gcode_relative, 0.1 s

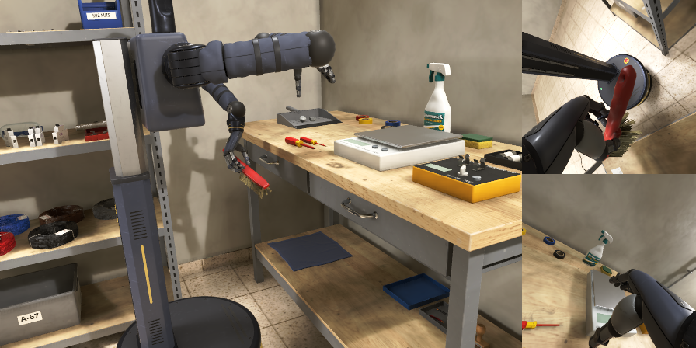R 520 -65 1124, 32 -11 -94, 88 -32 34, 96, tips 15 -12 123, 21 106 124, 4 106 125, -13 107 122, -28 104 102. L 318 164 822, 43 -29 -85, 90 13 41, 30, tips 15 -24 124, 22 -69 126, 5 -68 125, -12 -58 120, -28 -64 109. Camera -169 -1309 1254, 34 89 -29, 93 -37 -6

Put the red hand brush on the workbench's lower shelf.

T2 G91 G1 X-0.8 Y0.5 Z-3.2 A0.0 B0.0 C0.0 S15.1
